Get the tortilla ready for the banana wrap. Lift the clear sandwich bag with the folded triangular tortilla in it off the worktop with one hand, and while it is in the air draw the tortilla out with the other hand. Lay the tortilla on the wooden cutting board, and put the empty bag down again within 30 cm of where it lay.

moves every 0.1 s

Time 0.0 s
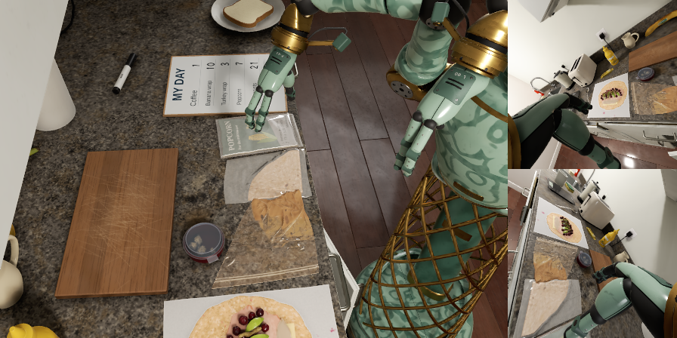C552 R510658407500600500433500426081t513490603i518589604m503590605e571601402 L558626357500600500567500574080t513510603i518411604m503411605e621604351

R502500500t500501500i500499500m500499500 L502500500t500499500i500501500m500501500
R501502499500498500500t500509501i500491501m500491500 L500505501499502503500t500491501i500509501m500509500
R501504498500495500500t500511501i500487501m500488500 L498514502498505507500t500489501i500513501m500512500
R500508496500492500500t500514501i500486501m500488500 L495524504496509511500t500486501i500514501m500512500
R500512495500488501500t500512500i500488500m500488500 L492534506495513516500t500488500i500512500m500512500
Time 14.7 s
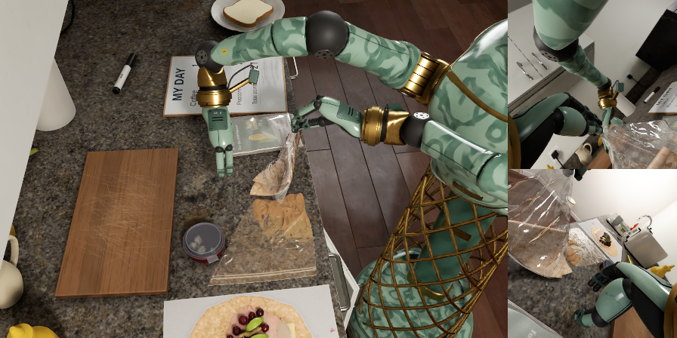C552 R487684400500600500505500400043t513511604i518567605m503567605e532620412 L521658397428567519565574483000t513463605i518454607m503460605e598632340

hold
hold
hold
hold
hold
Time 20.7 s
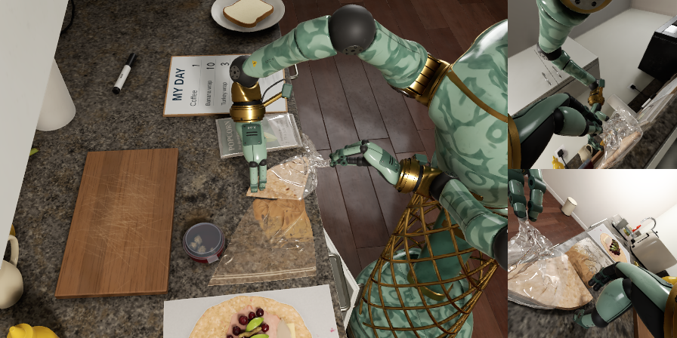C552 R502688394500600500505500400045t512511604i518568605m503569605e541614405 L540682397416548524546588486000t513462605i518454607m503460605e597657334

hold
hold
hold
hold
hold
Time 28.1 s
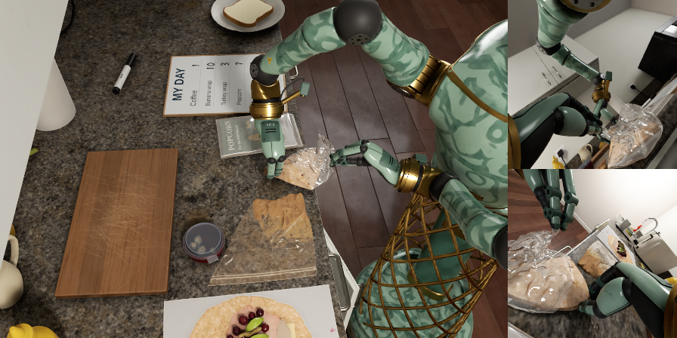C552 R511692399500600500505500400006t512524605i517543606m503543606e543611407 L540682397416548524546587486000t512463605i518455606m503460606e597657334

hold
hold
hold
hold
hold
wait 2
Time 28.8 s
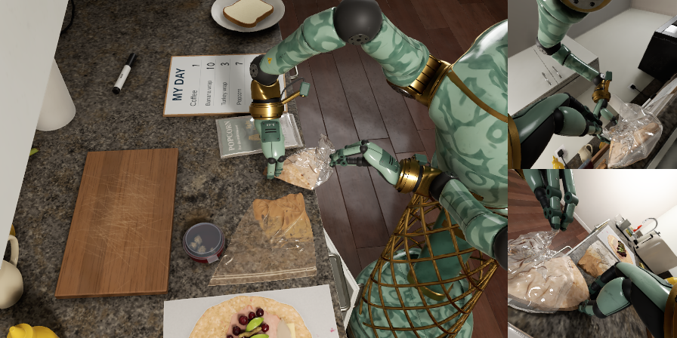C552 R511692399500600500505500400006t512524605i517543606m503543606e543611407 L540682397416548524546588486000t512463605i518455606m503460606e597657334

hold
hold
hold
hold
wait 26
R500493499500500499500 L498493500500500499500
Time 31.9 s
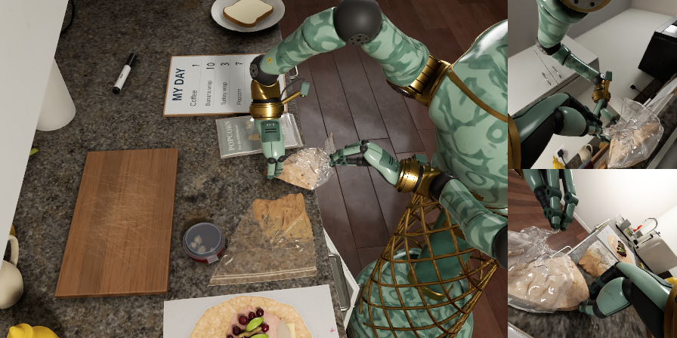C552 R511692399500600500505500400006t512524605i517543606m503543606e543611407 L540682397416549524547587486000t512463605i518455606m503460606e597657334

R498485499 L493486500500500497500
R496477498500499498500e502499499 L488479500499500496500e501483498
R494472497500499497500e503498499 L485473499498499495500e502477499
R494470496501500496500e503498500 L485470499498499494500
R494469495501500496500 L486469499499500494500
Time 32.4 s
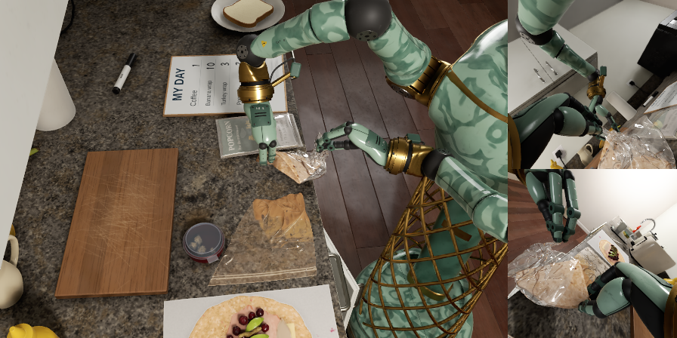C552 R507678398506600501505501400006t512524605i517543606m503543606e546609407 L532669396421557522555582484000t512463605i518455606m503460606e598646334

R493469495500500496500 L487468499499500495500
R493469495500500497500 L488467499499500495500
R494470495500500497500 L488468499498500495500
R494471495500500496500 L489469498498500496500
R495476496 L492474499499500497500
